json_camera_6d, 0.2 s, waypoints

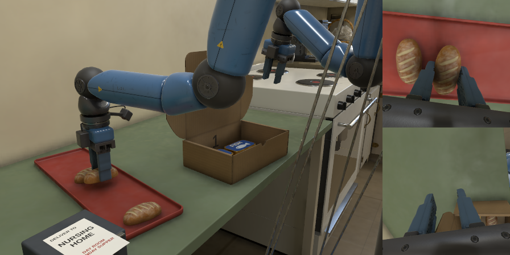R 278 -172 1142, -11 86 49, 69 42 -59, 36. L -225 111 827, 2 95 30, 59 23 -77, 39. Base. Camera 1172, -2 -95 -30
{"right": {"position": [0.278, -0.172, 1.142], "rotation": [0.712, -0.277, 0.645, 0.693, 0.421, -0.585], "gripper": 0.036}, "left": {"position": [-0.225, 0.111, 0.827], "rotation": [0.807, -0.191, 0.560, 0.591, 0.232, -0.773], "gripper": 0.039}, "base": [0.000, 0.000, 0.000]}

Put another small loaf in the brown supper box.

{"right": {"position": [0.278, -0.173, 1.143], "rotation": [0.718, -0.266, 0.643, 0.687, 0.420, -0.594], "gripper": 0.036}, "left": {"position": [-0.200, 0.085, 0.812], "rotation": [0.807, -0.191, 0.559, 0.591, 0.232, -0.773], "gripper": 0.037}, "base": [0.000, 0.001, 0.000]}
